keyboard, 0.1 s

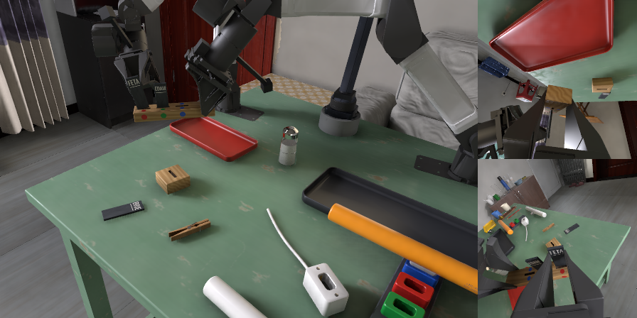R -203 270 692, 24 41 -88, -96 22 -17, 24. L -59 328 706, -59 80 -8, 16 1 -99, 36. Camera 429, 2 55 84, 100 -4 0

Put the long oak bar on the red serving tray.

R> f1 x10 L> x10
